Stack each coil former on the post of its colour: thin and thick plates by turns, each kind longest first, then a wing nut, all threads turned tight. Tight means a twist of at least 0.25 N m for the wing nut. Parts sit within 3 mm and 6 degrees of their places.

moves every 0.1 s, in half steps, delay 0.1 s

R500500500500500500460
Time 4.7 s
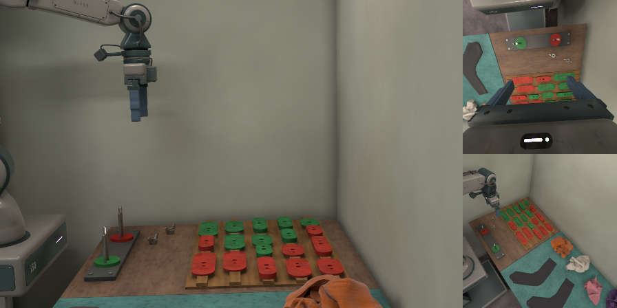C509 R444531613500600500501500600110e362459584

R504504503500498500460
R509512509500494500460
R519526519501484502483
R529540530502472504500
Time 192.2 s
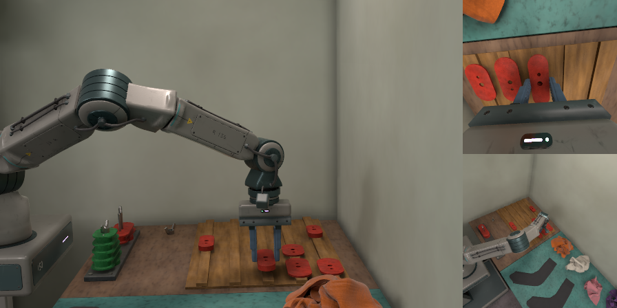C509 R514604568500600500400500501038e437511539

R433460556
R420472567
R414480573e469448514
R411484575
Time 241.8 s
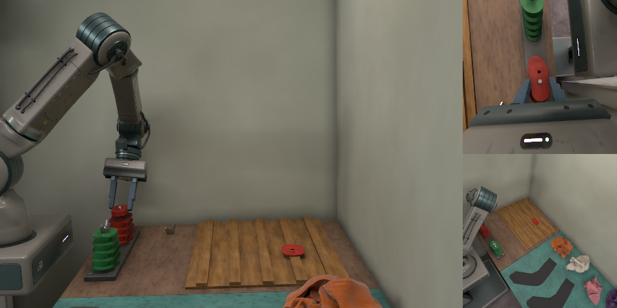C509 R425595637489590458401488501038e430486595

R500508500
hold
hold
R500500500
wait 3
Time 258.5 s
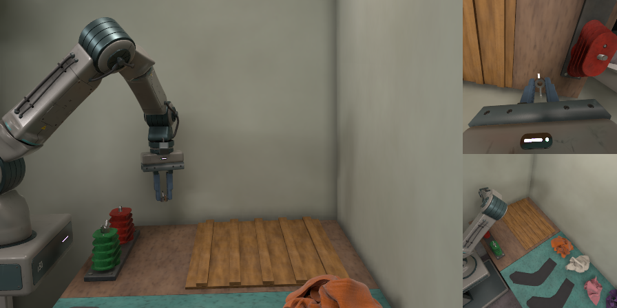C509 R449589653500600500410500456020e433488578

R440484477501400502500e502506458
R434496474501400502500e506512460
R429502472500400500500e507514462
R426502472500406500500e506514465
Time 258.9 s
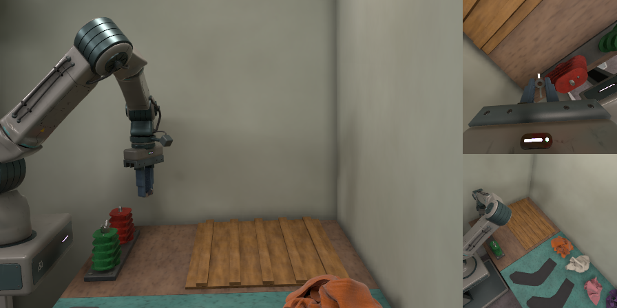C509 R436587649500600500462500408020e433490570

R426502472500428500500e503508471
R434502474501454502500e496500480
R451502481501478502500e494494489
R470502486e493494495
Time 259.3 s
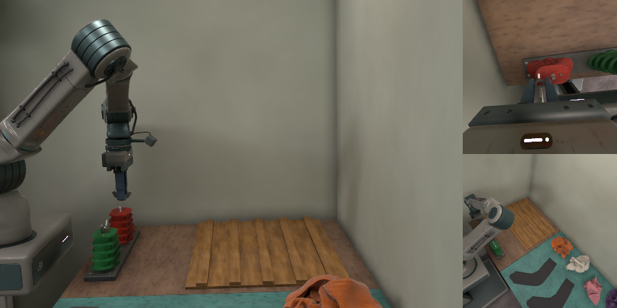C509 R423587644500600500499500400020e433490565

R486500494
R495500498500500500500
hold
hold
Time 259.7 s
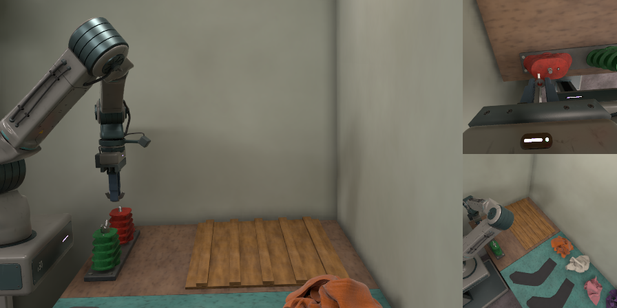C509 R421588643500600500499500400020e432489565

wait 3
R504500495
R508500489
R513502477
R517502473
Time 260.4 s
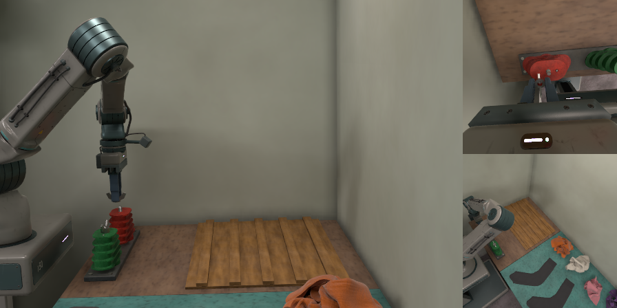C509 R422588641500600500499500400020e432490563

R515502476
R511502483
R504506491
R501508497
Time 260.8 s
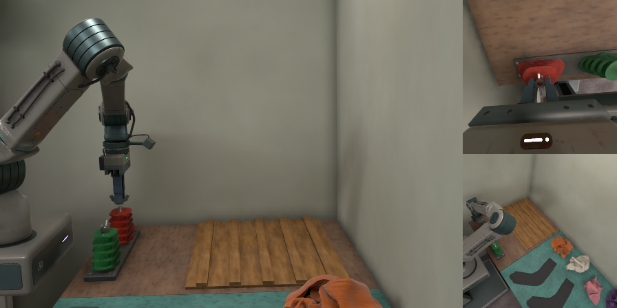C509 R425589637500600500499500400020e431490558

R500510500
R500512500
R500512500
R500512500
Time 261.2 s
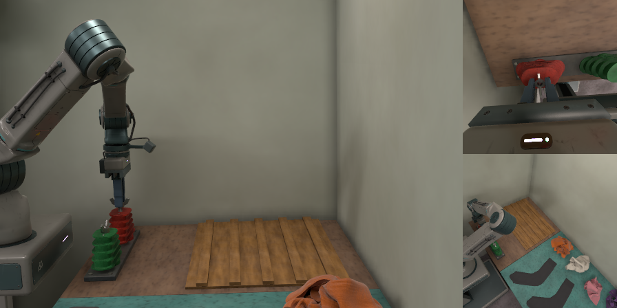C509 R425591637500600500499500400020e432491560

hold
hold
hold
R501500502500542500500
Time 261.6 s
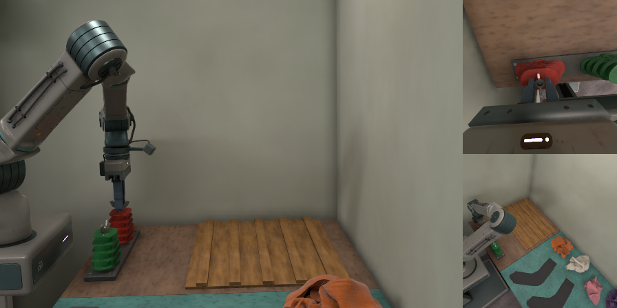C509 R425592637500600500499500400020e432491560

R501500502500586500500e470462520
R501500502498608501500
R501500502498608501500
R501500502499608498500
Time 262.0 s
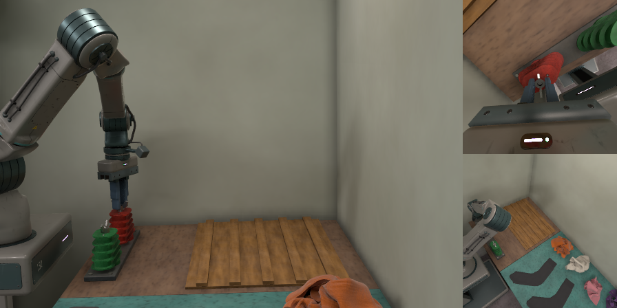C509 R425592637499600500437500422020e425482565

R501500502499610498500e450456538
R501500502500610500500
R503500501500602500540
R503500501500568500540
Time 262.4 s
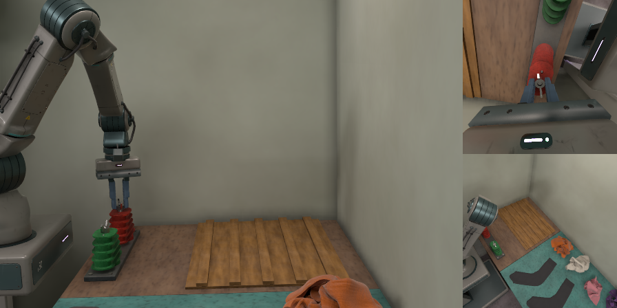C509 R425592637500600500401500487021e415474573

R503500501500530500540
R500500500500506500510
hold
R500500500
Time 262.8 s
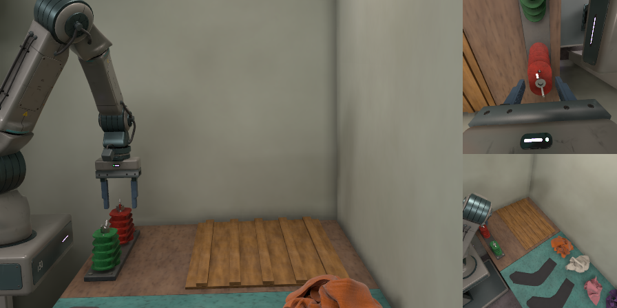C509 R425592637500600500400500500062e413472574

hold
hold
hold
R509490513
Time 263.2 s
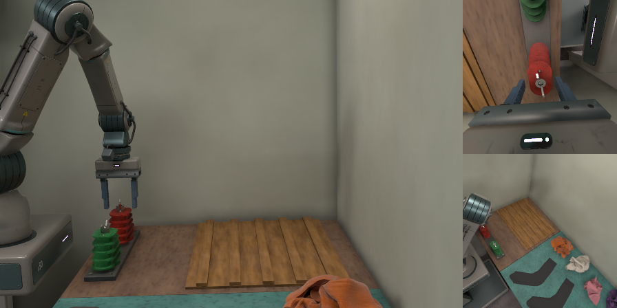C509 R425592637500600500400500500062e413472574

R521482527500496500500
R536486538500492500500
R546496535498492501500
R554500516500492500500
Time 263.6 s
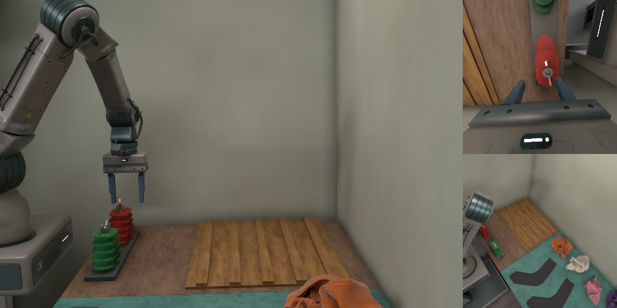C509 R432589643500600500400500496063e418476576

R555500493500490500500e530524480
R546500467502490499500
R526500450500490500500
R497500447499490498500
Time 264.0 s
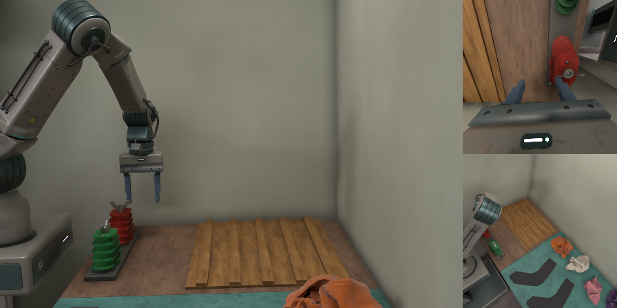C509 R440589638500600500401500489063e421479570

R473500453499490498500
R453500471500490500500
R441500495500490500500
R444500523500490500500
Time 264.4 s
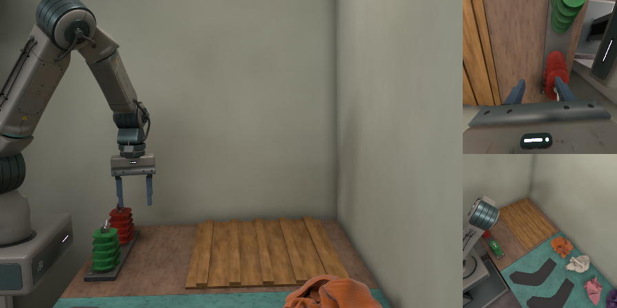C509 R432590632501600500402501482062e414475567

R458500545498490501500e513504534
R485502558499490503500
R512502561501490502500
R536500546501490502500
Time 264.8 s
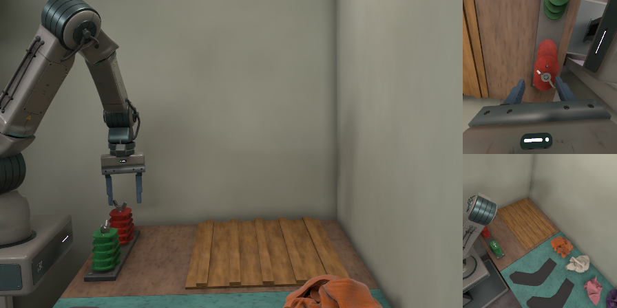C509 R429590642500600500403500475063e419477574

R550500526500492500500
R555500498502492499500
R549500474502490499500
R529500453502490499500
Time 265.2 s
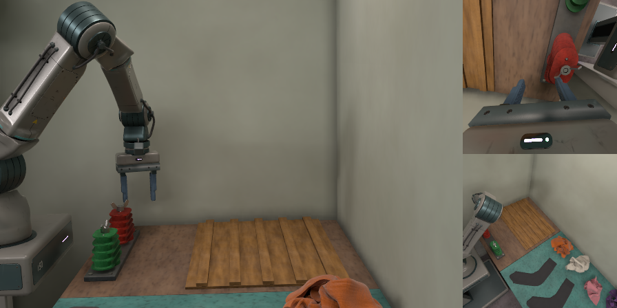C509 R438590643500600500405500469063e425481573

R505500445500490500500
R475500450499490498500e474486464
R454500465499490498500
R442500493500490500500
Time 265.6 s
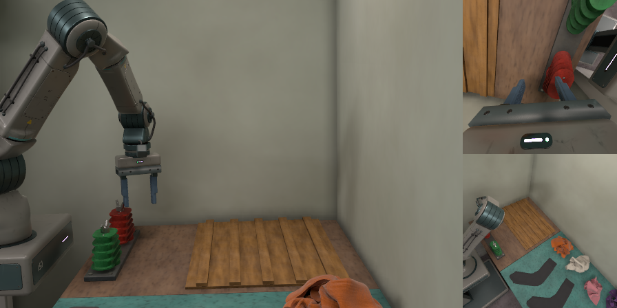C509 R435590634501600500407501462062e420479565

R440500516498490501500
R455500540498490501500
R478500557500490500500
R507502560501490502500
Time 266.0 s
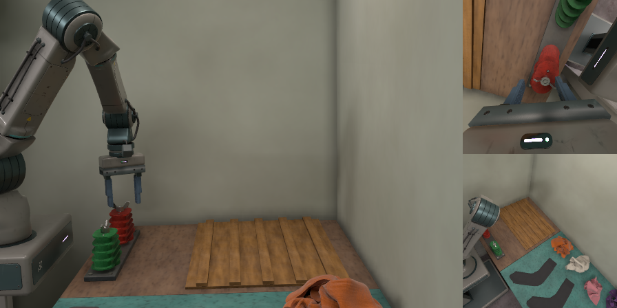C509 R427590641501600500410501456063e420477572

R530502552501492502500
R549500528501492502500
R557500506500490500500
R549500476500490500500e517518468
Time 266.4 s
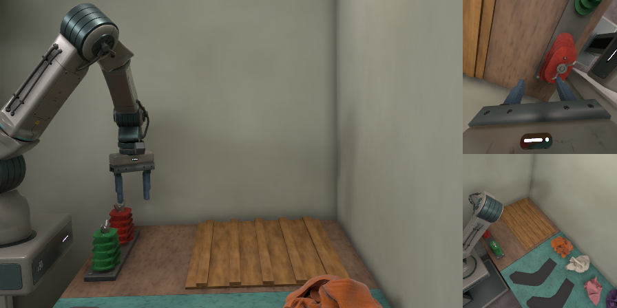C509 R435590647499600500414499450063e427483575

R533500455502490499500e501508454
R507500444501490497500e484494452
R481500447499490498500
R456500464500490500500
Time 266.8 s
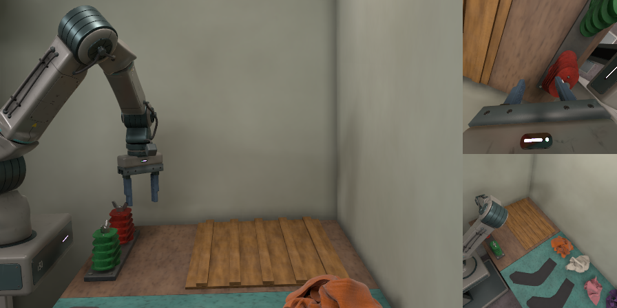C509 R437590638500600500417500444062e425482566

R444500484500490500500
R442500510498490501500
R451500535498490501500
R473502555500490500500
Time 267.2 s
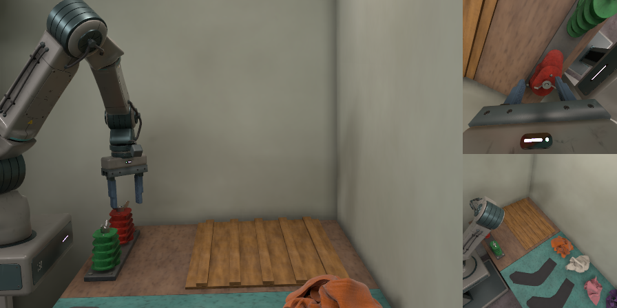C509 R427590639500600500422500438062e422479569

R498500560501490502500
R526500552501490502500
R546500535500492500500
R554500508502492499500e527526490
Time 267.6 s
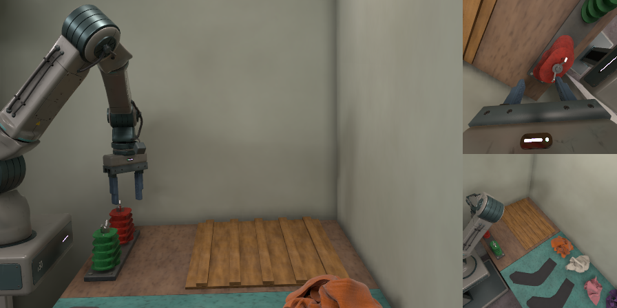C509 R430590649500600500426500433063e428483576

R551500482502490499500
R535500459500490500500
R512500450500492500500
R502502465500494500500
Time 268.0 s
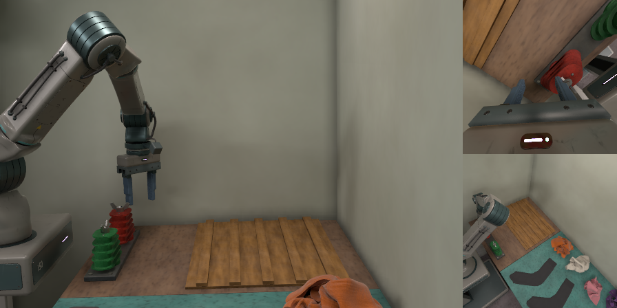C509 R437590643500600500430500428062e429486569

R499500485
hold
hold
R499492498
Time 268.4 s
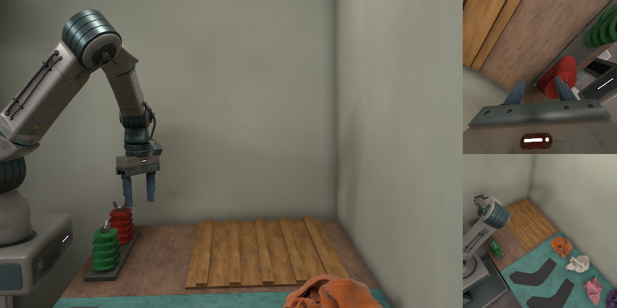C509 R437590641500600500431500427062e428485567

R497482499
R483476493
R467476488
R451486481
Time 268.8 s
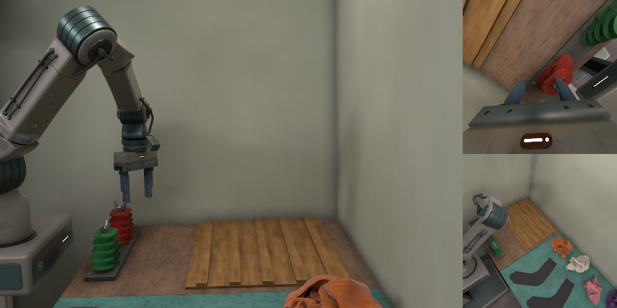C509 R434586640500600500431500427062e424482565

R447500481e475482491
R458522484e492494502
R475536491e507502512
R489536497e514506518
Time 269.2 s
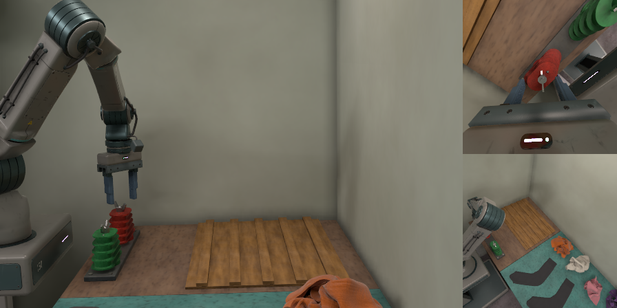C509 R425590637500600500431500427062e422480565

R497526499e514508513
R500514500
hold
hold
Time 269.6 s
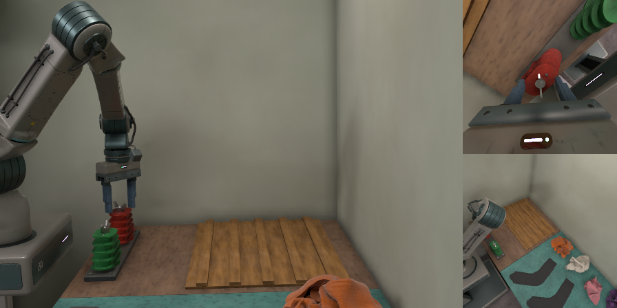C509 R425593637500600500432500427062e424481567

R500500500500500500460
R502500499500500500460
R502500499500500500460
R500500500500500500483
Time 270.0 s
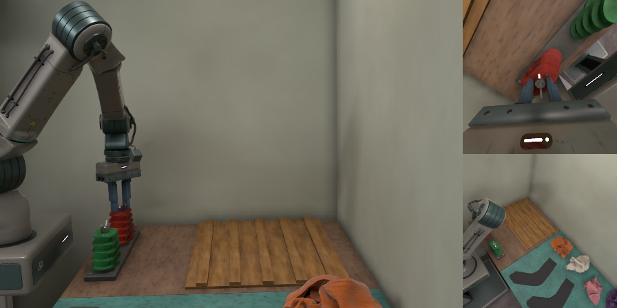C509 R425593637500600500432500427021e424481567

hold
hold
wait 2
R501500502500526500500
R501500502500552500500
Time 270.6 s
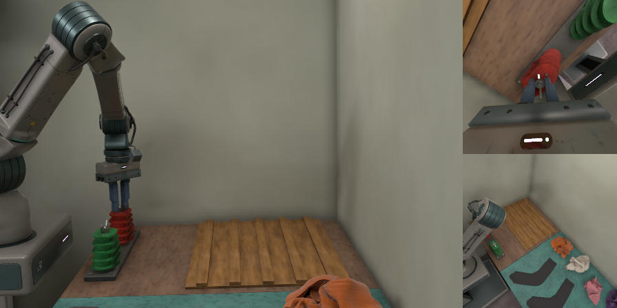C509 R425593637500600500431500428020e423480568

R501500502499564498500
R503500501499566498500
R503500501500566500500e473480521
R503500501500566500500
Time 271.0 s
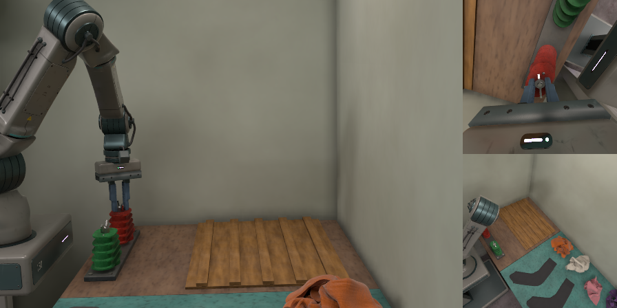C509 R425593636500600500406500465020e417475573

R503500501500564500500
R503500501500564500500
R503500501499566498500
R503500501499566498500e476486524
